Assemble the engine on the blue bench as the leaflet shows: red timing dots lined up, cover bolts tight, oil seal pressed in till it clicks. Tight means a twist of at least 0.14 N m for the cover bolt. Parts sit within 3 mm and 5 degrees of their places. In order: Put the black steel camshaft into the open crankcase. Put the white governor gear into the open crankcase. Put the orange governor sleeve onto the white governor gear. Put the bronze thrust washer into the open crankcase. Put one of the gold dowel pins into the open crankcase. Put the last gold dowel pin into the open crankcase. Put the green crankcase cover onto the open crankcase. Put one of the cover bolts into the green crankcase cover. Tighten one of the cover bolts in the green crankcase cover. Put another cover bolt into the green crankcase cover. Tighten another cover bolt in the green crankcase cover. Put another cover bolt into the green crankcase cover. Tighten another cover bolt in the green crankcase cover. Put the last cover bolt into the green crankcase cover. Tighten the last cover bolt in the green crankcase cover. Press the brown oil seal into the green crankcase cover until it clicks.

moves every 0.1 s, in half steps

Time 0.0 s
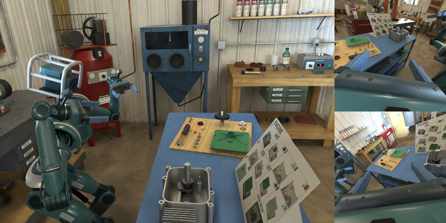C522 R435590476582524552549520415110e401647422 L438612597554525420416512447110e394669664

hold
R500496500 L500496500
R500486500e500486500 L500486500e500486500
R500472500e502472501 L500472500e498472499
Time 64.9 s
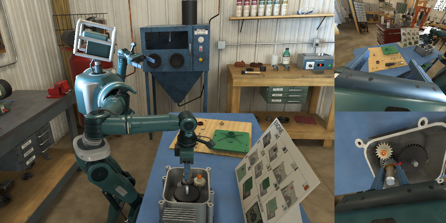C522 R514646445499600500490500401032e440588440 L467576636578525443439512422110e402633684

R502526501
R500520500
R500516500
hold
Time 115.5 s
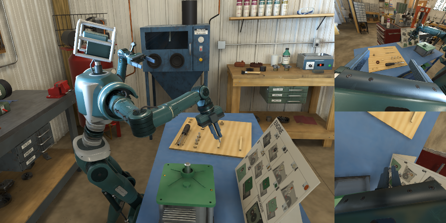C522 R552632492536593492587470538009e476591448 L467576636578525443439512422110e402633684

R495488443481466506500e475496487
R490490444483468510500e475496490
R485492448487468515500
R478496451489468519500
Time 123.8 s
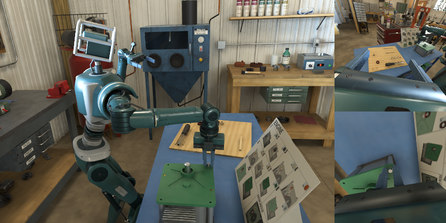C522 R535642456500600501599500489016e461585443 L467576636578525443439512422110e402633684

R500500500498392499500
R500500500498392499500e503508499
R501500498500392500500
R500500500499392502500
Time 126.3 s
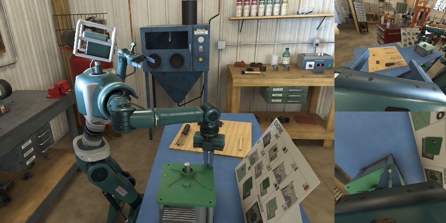C522 R535642456500600501590500456009e461584443 L467576636578525443439512422110e402633684

R499500502500608500500
R499500502502608501500
R499500502502608501500e500500500
R499500502502610501500
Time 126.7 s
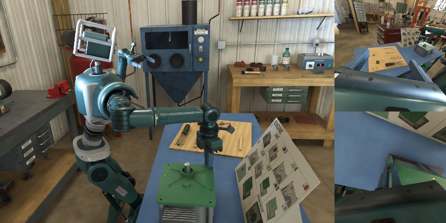C522 R536642456500600500531500405009e461584443 L467576636578525443439512422110e402633684

R499500502502610501500
R499500502502608501500
R499500502503608499500e500500500
R499500502503610499500
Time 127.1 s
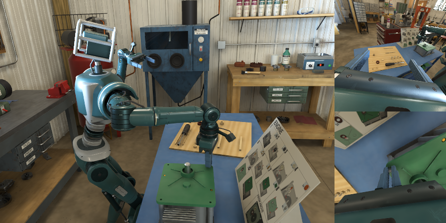C522 R536642456500600500453500412009e461583444 L467576636578525443439512422110e402633684

R499500502502608501500
R499500502502608501500
R499500502502610501500e500498500
R501500503502610501500
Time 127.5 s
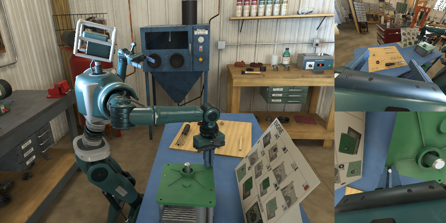C522 R535642456500600500404500473009e461582444 L467576636578525443439511422110e402633684

R501500503503608499500
R501500503503608499500
R501500503503608499500e500500500
R501500503502602501510
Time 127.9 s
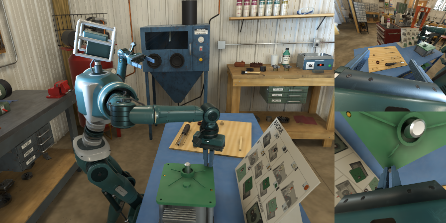C522 R535642456500600500414500551009e461581444 L467576636578525443439512422110e402633684

R501500503502564501507
R500500500500524500500
hold
R498500499500492500500
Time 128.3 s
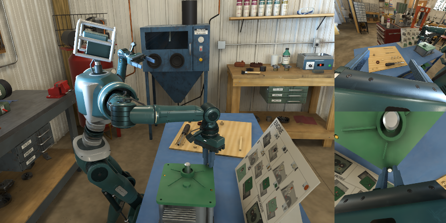C522 R536642456500600500432500573016e462581444 L467576636578525443439512422110e402633684

R500500500500454500500
R500500500500414500500
R500500500500396500500
R500500500500392500500e497510498
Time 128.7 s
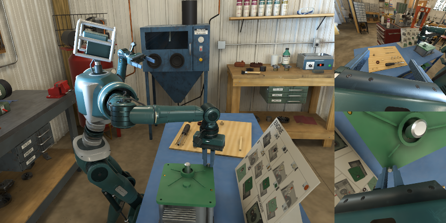C522 R535642456500600501404500530016e461581444 L467576636578525443439512422110e402633684

R500500500498392499500
R500500500498390499500
R500500500498390499500
R500500500500392500500e501510498
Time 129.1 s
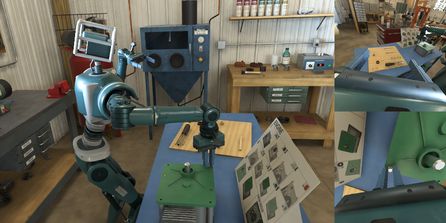C522 R535642456500600501413500451016e461582444 L467576636578525443439512422110e402633684

R500500500500392500500
R501500498498392499500
R499500497498390499500
R500500500498390499500
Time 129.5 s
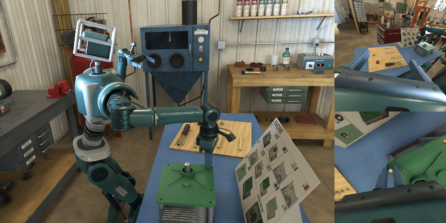C522 R535642456500600501474501403016e461583444 L467576636578525443439512422110e402633684

R500500500498392499500e503506499
R500500500498392499500
R500500500498390499500
R500500500500390500500
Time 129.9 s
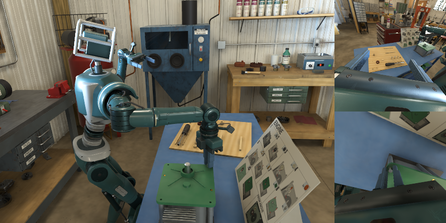C522 R536642456500600500552500415016e461584443 L467576636578525443439512422110e402633684

R500500500499392502500e503508499
R500500500498392499500
R500500500498392499500
R500500500498392499500
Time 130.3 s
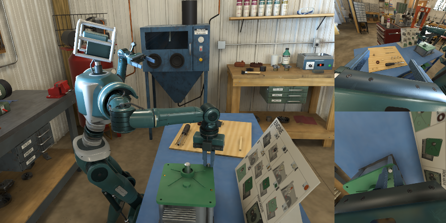C522 R535642456500600500598500478016e461584443 L467576636578525443439512422110e402633684

R500500500500392500500e503508499
R500500500500390500500
R500500500498390499500
R500500500497392501500
